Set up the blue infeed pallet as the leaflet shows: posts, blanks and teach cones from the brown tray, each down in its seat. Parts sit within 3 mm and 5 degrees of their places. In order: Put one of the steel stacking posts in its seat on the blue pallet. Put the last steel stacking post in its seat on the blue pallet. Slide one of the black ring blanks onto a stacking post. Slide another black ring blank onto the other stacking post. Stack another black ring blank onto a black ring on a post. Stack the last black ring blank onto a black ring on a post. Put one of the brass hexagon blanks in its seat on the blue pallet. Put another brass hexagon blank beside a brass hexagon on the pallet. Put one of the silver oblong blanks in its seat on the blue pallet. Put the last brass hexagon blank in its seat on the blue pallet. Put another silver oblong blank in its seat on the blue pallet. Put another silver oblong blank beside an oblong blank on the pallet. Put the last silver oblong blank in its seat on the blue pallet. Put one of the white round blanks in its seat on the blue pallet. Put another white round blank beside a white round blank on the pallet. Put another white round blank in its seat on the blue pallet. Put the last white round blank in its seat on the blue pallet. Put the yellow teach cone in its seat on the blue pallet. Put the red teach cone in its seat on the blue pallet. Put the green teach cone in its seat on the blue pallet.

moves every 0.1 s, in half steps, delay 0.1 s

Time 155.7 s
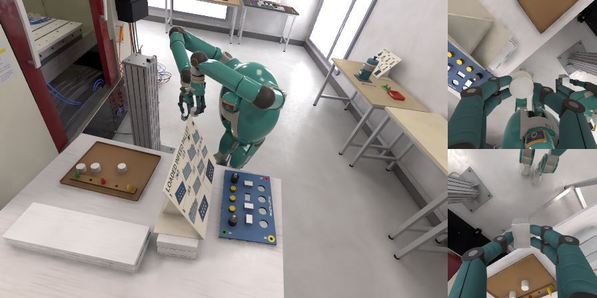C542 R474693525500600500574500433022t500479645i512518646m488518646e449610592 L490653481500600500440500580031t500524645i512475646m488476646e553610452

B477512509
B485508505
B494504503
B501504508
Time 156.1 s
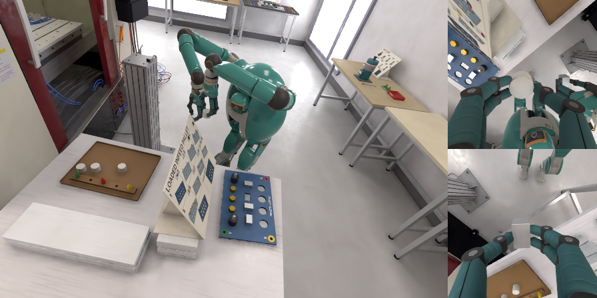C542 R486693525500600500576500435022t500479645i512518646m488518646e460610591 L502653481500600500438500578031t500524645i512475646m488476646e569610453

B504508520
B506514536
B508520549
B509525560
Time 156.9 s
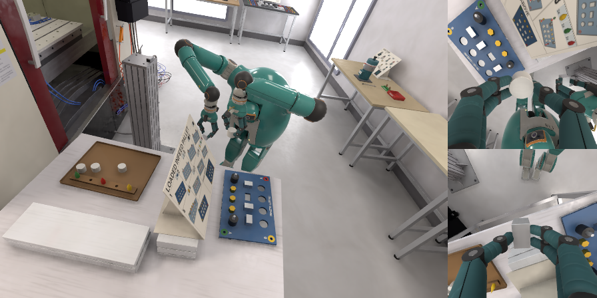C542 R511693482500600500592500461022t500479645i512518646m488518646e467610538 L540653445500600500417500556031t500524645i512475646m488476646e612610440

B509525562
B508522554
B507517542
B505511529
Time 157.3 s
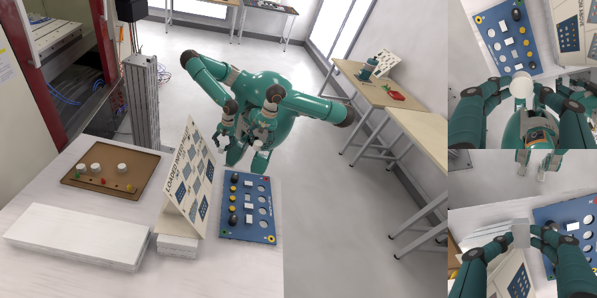C542 R528693464500600500597500475022t500479645i512518646m488518646e475610516 L562653433500600500410499543031t500524645i512475646m488476646e632610438

B502505514
L496498505499502498500
L496498505
hold
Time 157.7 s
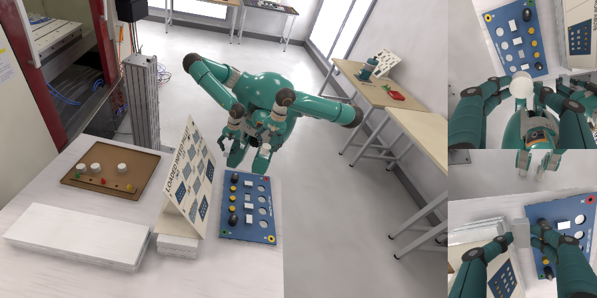C542 R532693461500600500598500479022t500479645i512518646m488518646e479610507 L568653430500600500408500540031t500525645i512475646m488476646e640610438

hold
hold
hold
hold
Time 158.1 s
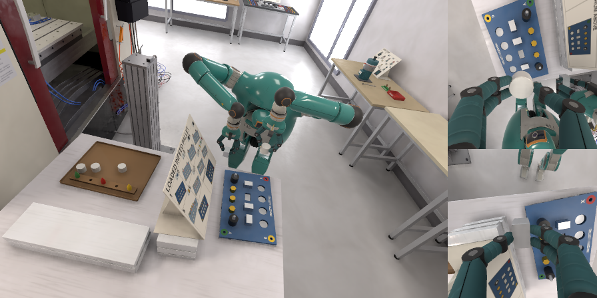C542 R532693461500600500598500479022t500479645i512518646m488518646e479610507 L568653430500600500408500540031t500525645i512475646m488476646e640610438

R506502494 L504512491
R515506483500498500500 L508528479
R530514469500496500500 L516552462
R540518455500494500500 L521568447
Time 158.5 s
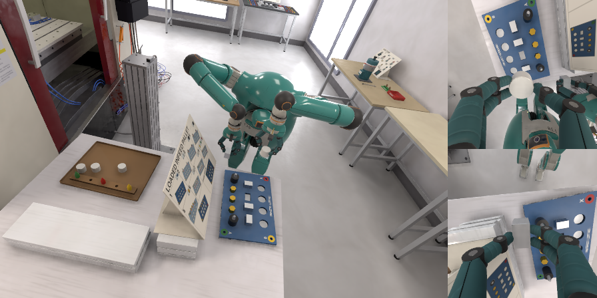C542 R535694458500600500598500480022t500479645i512518646m488518646e480611506 L569657427500600500408500540031t500525645i512475646m488476646e641611437

R550522447500494500500 L524580440
R554522442500494500500e559520451 L523582438
R557524440500492500500 L523584438
R556524439498492501500 L524582437499500503500
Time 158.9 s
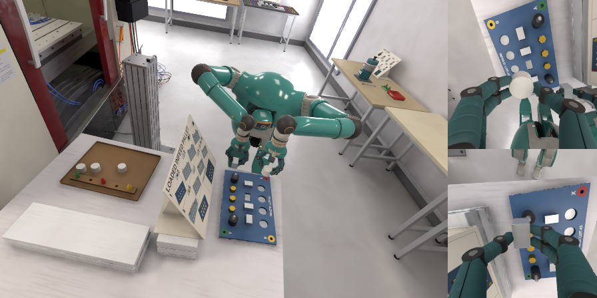C542 R545699447500600501599500485022t500479645i512518646m488518646e491616495 L574675414501600501408500540031t500524645i512475646m488476646e644620434

R555526441500494500500 L524582437
R555524441499494498500 L523584436
R555528441497492499500e571538467 L521584437e497538492
R550536445498492501500e573540470 L523584438
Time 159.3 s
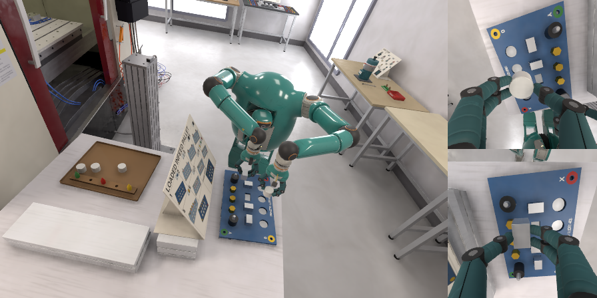C542 R557705434500600501599500490022t500479645i512518646m488518646e505624486 L579693401500600501408499540031t500524645i512475646m488476646e646630432

R542550454e565550475 L521588447
R531566466499496498500e550556482 L517596456
R518570479e531552490 L510596470
R507566493 L505592485498500501500
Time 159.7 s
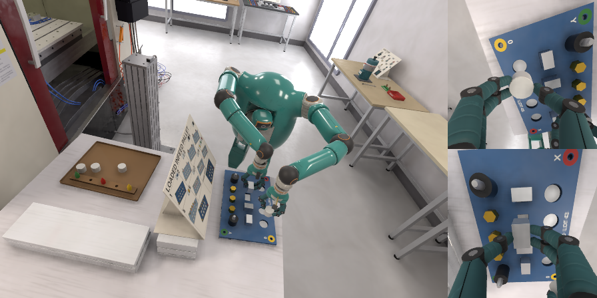C542 R566719425501600501600500494022t500479645i512518646m488518646e520637480 L583715389500600501408499540031t500524645i512475646m488476646e643642430

R502550499 L501574497
R499528498 L499544498
R500512500 L500520500
hold
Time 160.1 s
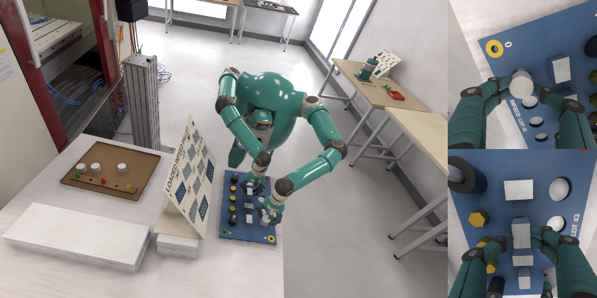C542 R566727425501600501600499494022t500479645i512518646m488518646e521643479 L583727389499600501409499540031t500524645i512475646m488476646e642649430

hold
hold
Li500514496m500512497
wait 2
R499504498500502500500
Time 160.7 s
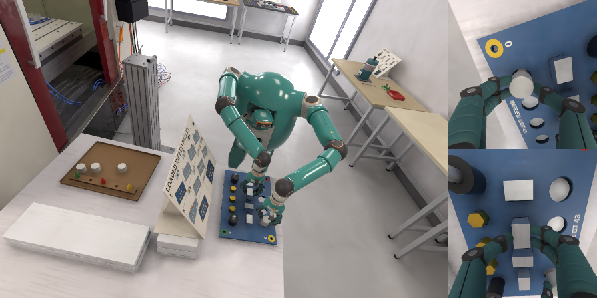C542 R566727425501600501600499494022t500479645i512518646m488518646e521643479 L583727389499600500409499540031t500525645i512475646m488476646e642649430

R498508497502502499500
R499512498
R500514500
R500516500 L498504501
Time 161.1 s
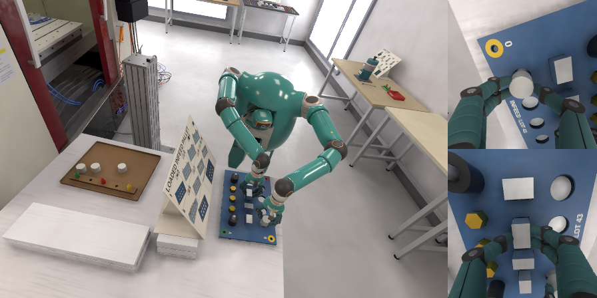C542 R566729424501600501600499493022t500479645i512518646m488518646e522645479 L583727389499600500409499540031t500525645i512475646m488476646e642649430

R500518500 L497508499497500499500
R500512500 L498514501
L500514500
L500518500
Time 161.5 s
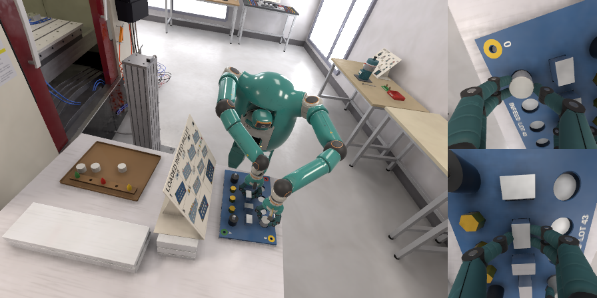C542 R566731424501600501600499493022t500479645i512518646m488518646e522646479 L583729389500600499409500540031t500525645i512475646m488476646e642649430

L500518500
L500514500
hold
hold
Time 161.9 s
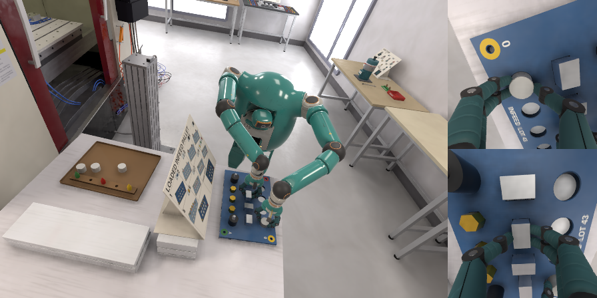C542 R566731424501600501600499493022t500479645i512518646m488518646e522646479 L583731389500600499409500540031t500525645i512476646m488476646e641651430

Rt500508498i500493498m500494499 L500502500t500492498i500507498m500506499
R500500500t500499500i500499500m500499500 Lt500500501i500501500m500501500
Rt500498500i500501500m500501500 Lt500501500i500499500m500499500
R500500500t500498500i500503500m500503500 L500498500t500502500i500497500m500497500
R500494500t500497500i500504500m500504500 L500484500t500503499i500496500m500496500
R500482500 L500462500t500503500i500496500m500496500
R500466500t500499500i500504500m500503500 L498430501t500503500m500497500
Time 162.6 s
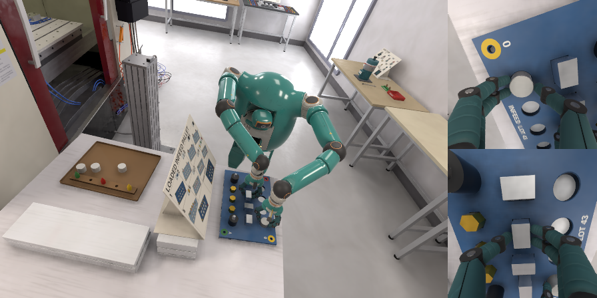C542 R566731424501600501600499493030t500475645i512522646m488522646e522646479 L583729388500600499409500540039t500528645i512472647m488473646e642651430

R500452500e498464501 L495406503502500499500m500498500
R501438502499500503500m500502500 L484398515502498499500
R502434506499500503500t500496500i500505500m500505500 L469402529502494499500t500501500m500499500
R507440519t500494500i500507500m500507500 L455412541502490499500
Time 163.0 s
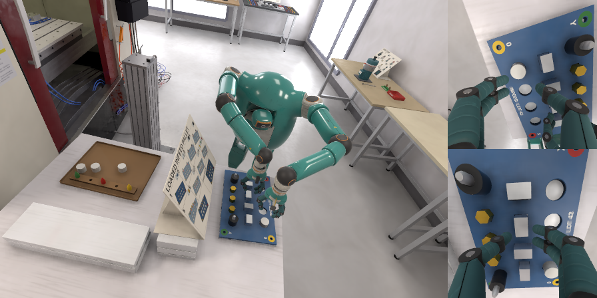C542 R566717425500600501600500493035t500473645i512525646m488525646e521637480 L580707392500600500408500538043t500530645i512470647m488470647e642639430

R513448532 L442420551502490499500
R521464548498498501500 L438424556500488500500
R527482561e489460509 L438426556500488500500
R530494566t500499500e495466508 L439428557502488499500
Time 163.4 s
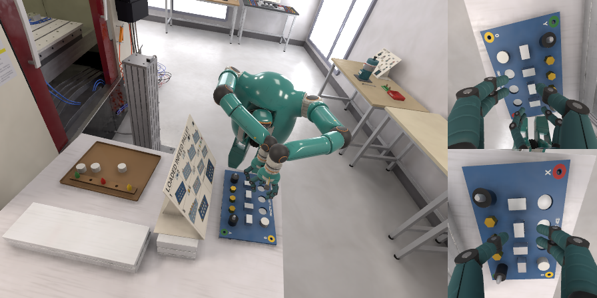C542 R570710432500600499600500494045t500468645i512531646m488531646e518630481 L569692402500600499405500531044t500531645i512470647m488470647e638632431

R530498566503498501500e499474506 L437424557502488499500
R529502564e500480504 L438428556502488499500
R530500566502498499500 L438428556500488500500
R530498566500498500500 L438426556500488500500e446454523
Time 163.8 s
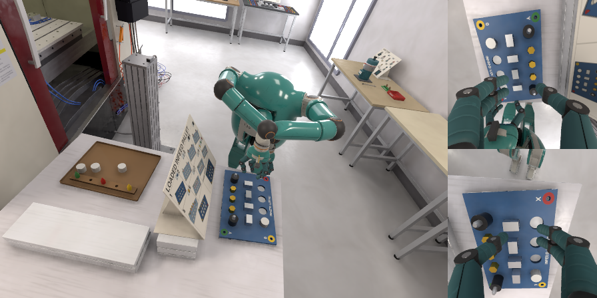C542 R577709447499600500600501495046t500468645i512531646m488531646e517624483 L555676414500600500403500522044t500531645i512470647m488470647e627624433

R529500564500498500500 L438428556500488500500
R525502558 L440428555500490500500
R521500548502498499500e512484504 L442432551500490500500
R517500534 L456450539500492500500
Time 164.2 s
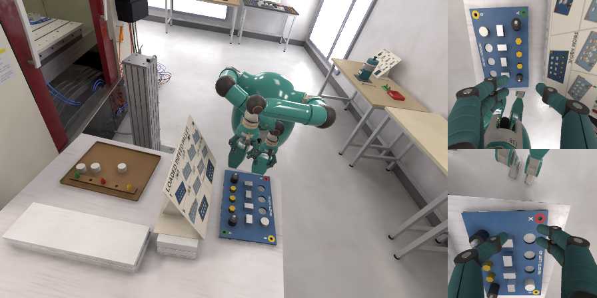C542 R583709460499600500600501496046t500468645i512531646m488531646e519620483 L542660426500600499401500514044t500531645i512470647m488470647e615615439

R510500520 L472468527500494500500
R505502508 L488486510
L497496502
R500500500
